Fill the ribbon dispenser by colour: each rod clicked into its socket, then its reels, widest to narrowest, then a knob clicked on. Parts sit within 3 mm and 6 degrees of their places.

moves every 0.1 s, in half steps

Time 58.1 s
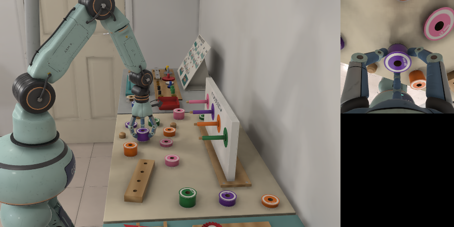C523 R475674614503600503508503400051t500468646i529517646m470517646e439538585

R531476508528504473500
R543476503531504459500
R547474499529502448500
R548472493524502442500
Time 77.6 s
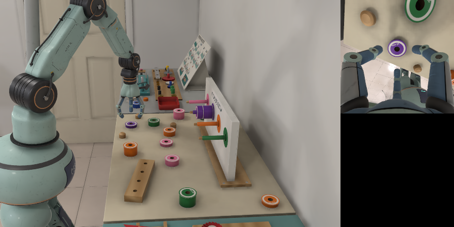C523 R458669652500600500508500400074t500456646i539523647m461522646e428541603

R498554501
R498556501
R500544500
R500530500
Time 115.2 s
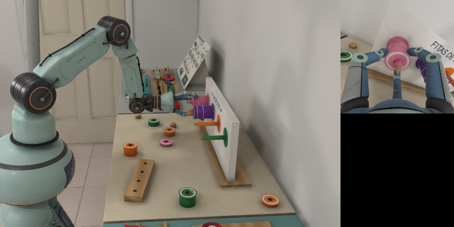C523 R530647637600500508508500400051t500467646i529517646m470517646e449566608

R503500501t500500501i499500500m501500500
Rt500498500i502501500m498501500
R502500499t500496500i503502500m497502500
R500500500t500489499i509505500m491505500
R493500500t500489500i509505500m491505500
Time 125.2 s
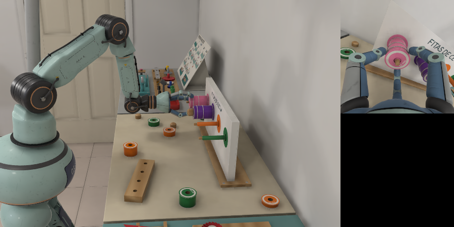C523 R525647636600500508508500400061t500462647i533519646m466520646e447564609

R478500500t500495500m497502500
R462500500
R458498513504494507500
R461496528508486516500
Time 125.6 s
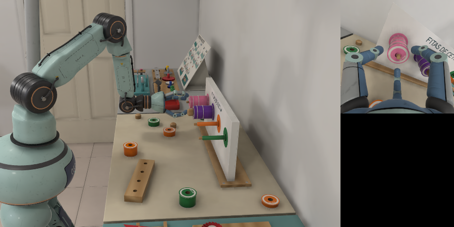C523 R518647637599502510510502400069t500457647i537522646m463522646e444562610

R463496543515478531500
R465502549525476546500
R468512539530482554500
R471522526531490559500
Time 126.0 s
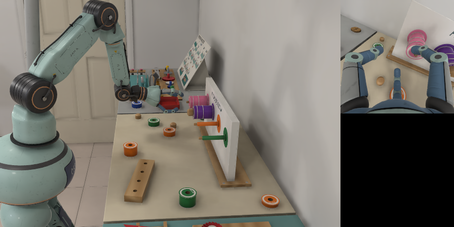C523 R510648647592528527521523405070t500457647i537522646m463522646e437549604

R478528517532498560500
R483532511530504562500
R486534511527510561500
R488534515526514562500
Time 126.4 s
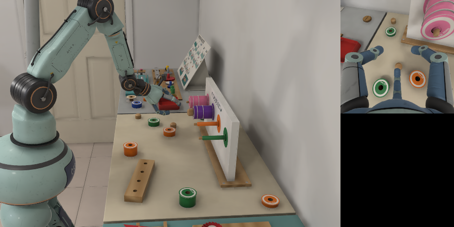C523 R506656650572559535502549413070t500457647i537522646m463522646e436542596

R491532523522514564500
R492528531519512566500
R494524532510510567500
R498518530500506567500
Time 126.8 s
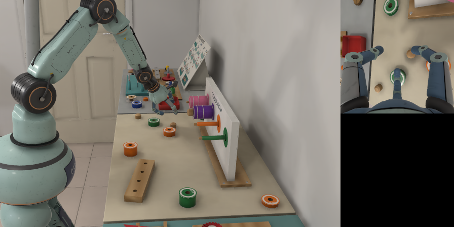C523 R503663656541582539468553421070t500457647i537522646m463522646e439543594

R503508519486498559500
R508500502472492549500
R516494480460486538500
R523490466454482525500
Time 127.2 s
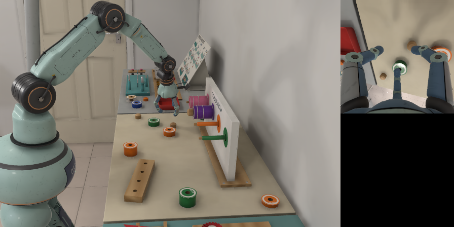C523 R504664656507597522457523412070t500457647i537522646m463522646e447552597

R523496466461484513500
R517508475473488506500
R507516486485494503500
R502518496
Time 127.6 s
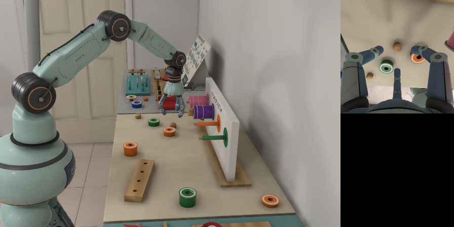C523 R508665650500600500464500407070t500457647i537522646m463522646e450560601

R500514500
hold
R498500501
hold
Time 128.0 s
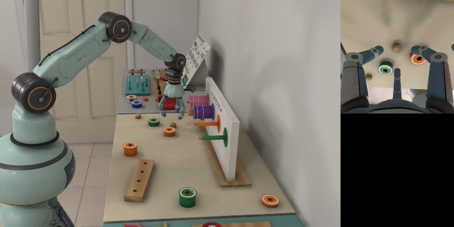C523 R508667650500600500464500407070t500457647i537522646m463522646e451561601

hold
hold
R498516501t500511500i491494500m509494500
R498534501t500503500i496497500m504497500
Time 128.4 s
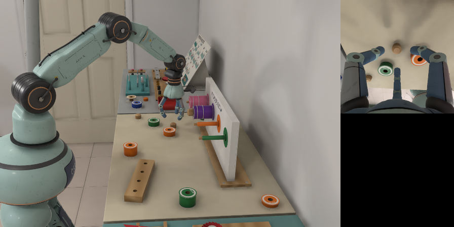C523 R508669650500600500464500407060t500463647i533519646m467519647e451561601

R498548504t500503500m503498500
R498552504t500504500i496498500m504498500
R498540504
R498526501m504498500
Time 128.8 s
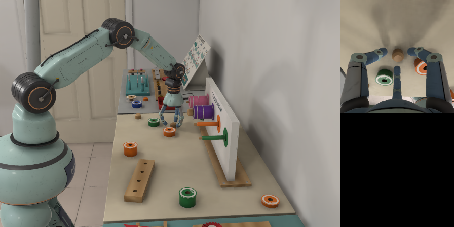C523 R508678651500600500464500407051t500467647i529517646m471517646e453567603

R500512500t500504499i495497499m505497499
Rt500501500i499500500m501500500
hold
Ri501500501
Rt500505500i497498500m504498500
hold
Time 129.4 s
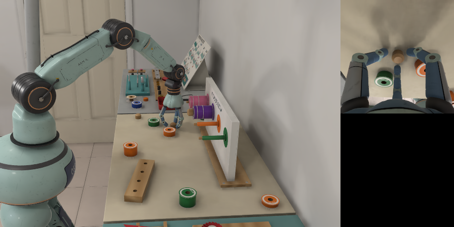C523 R508679651500600500464500407046t500469647i527516647m473516646e453568604

Rt500505500i496498500
Rt500505500i496498500m504498500
Rt500505500i496498500m504498500
Rt500505500i496498500m504498500
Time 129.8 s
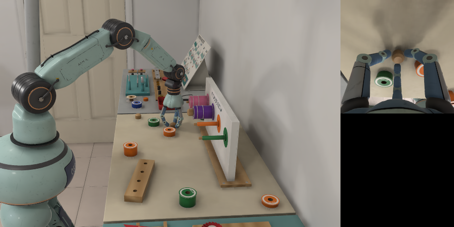C523 R508679651500600500464500407034t500477647i522513646m478513646e453568604

Rt500505500i496498500m504497500
Rt500505500i496498500m504497500
Rt500502500i496497500
Rt500505498i494496497m506496497
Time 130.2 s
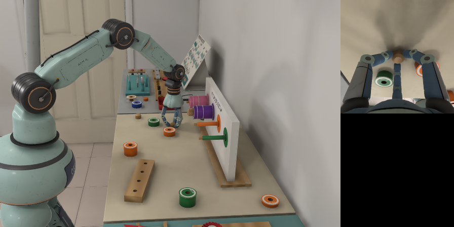C523 R508679651500600500464500407027t500480647i520512647m481511647e453568604

Rt500510495i487492493m513493493
Rt500515492i481489489m519490489
hold
hold
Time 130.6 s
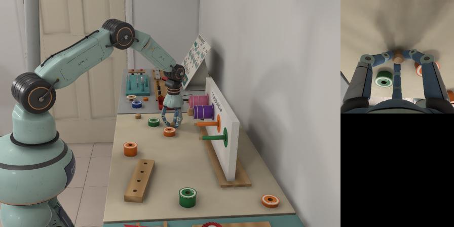C523 R508679651500600500464500407024t500482646i518511646m482510646e453568604

R500488500502498499500t500513494
R499476506505494497500
R497476514514484489500
R496482519525472479500
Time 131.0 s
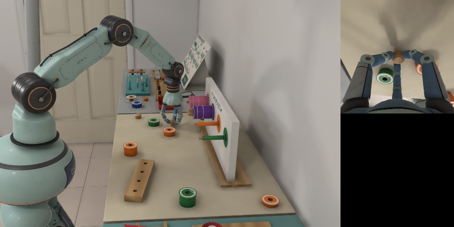C523 R507676652504600506470506405024t500482646i518511646m482510646e452563602

R495484518531468471500
R493482512533470460500
R496476498530480450500
R499470487526488445500
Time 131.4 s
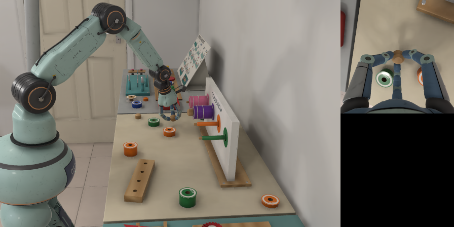C523 R507671655528591531497533406024t500482646i518511646m482510646e446551596

R500470478519498445500
R505472471513510446500
R512472466508516445500m518492491
R513470468505518442500
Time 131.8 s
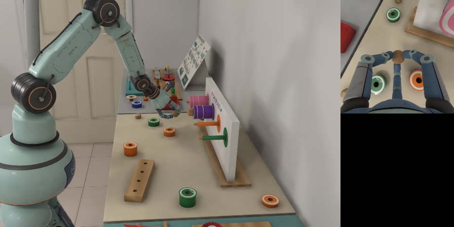C523 R509664649562568538509542410024t500482646i518511646m482510646e441545595

R511470469498520437500
R509470470491520437500
R503468472483518440500
R496464472474516441500
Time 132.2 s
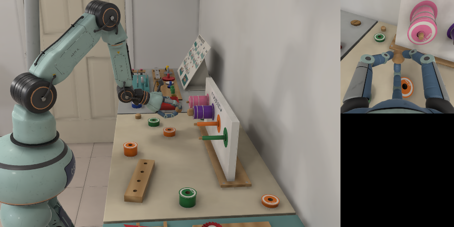C523 R511656642590535525513532406024t500482646i519511646m482510646e440552604

R492464472468516447500
R490466473467514452500
R497474481473512462500
R510482489481508474500
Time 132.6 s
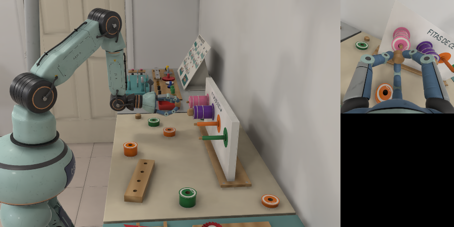C523 R509648635599506510510506401024t500482646i519511646m482510646e440560612

R517490496489506486500
R519498500
R516502502
hold
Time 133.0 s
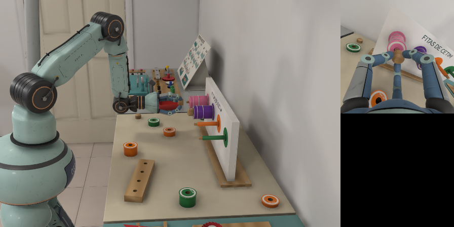C523 R513647635600500507507500400024t500482646i519511646m482510646e442562612

hold
hold
hold
R504500502t500515492i478488487m522490488
R508500505t500523487i469482478m531485479
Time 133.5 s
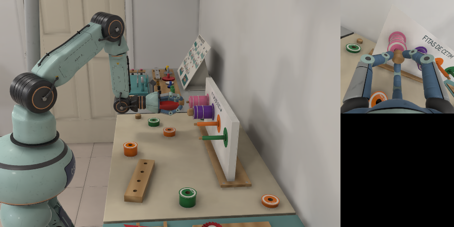C523 R514647635600500508508500400023t500483646i518511646m483510646e442562612

R509500503t500524486i468482476m532484478
R511500502500498500500m532484477
R511500502
R513500501i467482476
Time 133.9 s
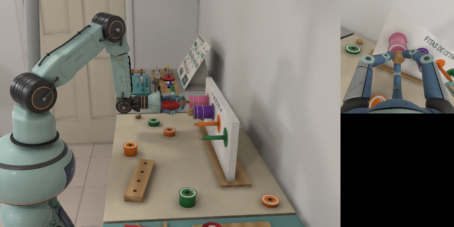C523 R516647636600500508508500400023t500483645i519511646m483510645e443563611

R514500500
R516502502
R517500501
R517500501
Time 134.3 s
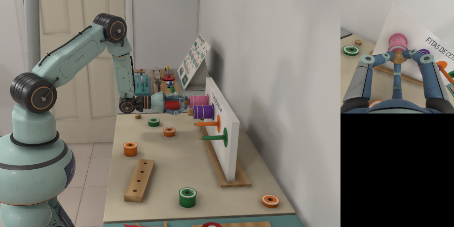C523 R519647636600500508508500400022t500483645i518511646m483510645e445563610

R514500500
R517500501
R517500501
R517500501t500524486i469482477m530482478
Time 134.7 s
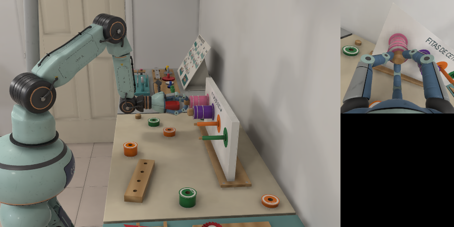C523 R520647636600500508508500400022t500483645i518511645m483510645e445564610

hold
hold
R513500501
R507500500
R504500500
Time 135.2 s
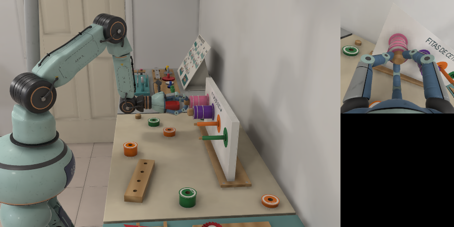C523 R520647636600500508508500400022t500484645i518511645m482508645e445564610

R499500498
R497500499
R496500500
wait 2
R497500499t500513494i483490491m517491491
Rt500499500i499500500m501500500
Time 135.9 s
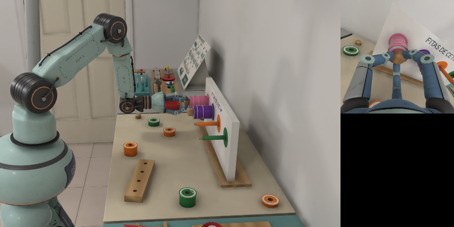C523 R519647636600500508508500400023t500483645i518511645m482508645e445564610

Rt500498500i502501500m498501500
R494500499t500496500i503502500m497502500
R480500499t500488500i509505500m492505500
R467500497501500502500t500474500i521512500m481512500
